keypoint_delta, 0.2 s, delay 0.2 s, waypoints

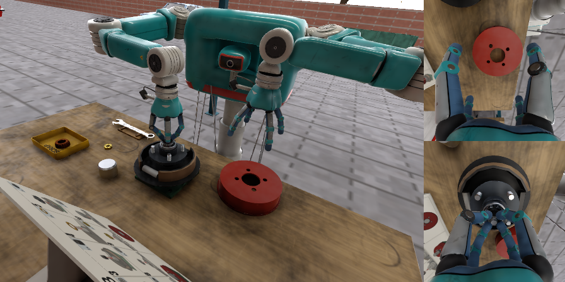R -100 334 547, 0 100 0, 98 0 22, 15, tips 0 -15 122, 13 0 122, 0 14 122, -15 0 122. L 146 268 500, 0 100 1, -22 -1 97, 126, tips 0 73 123, 72 0 123, 0 -72 123, -73 0 123. Base. Camera 488, 5 53 85, 100 -9 0

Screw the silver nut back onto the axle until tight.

R500499500514500511485500487t500519488i473500481m500472479r529500480 L500500500499500501502501501t500501499i500500501m500500501r500500501 B499500500
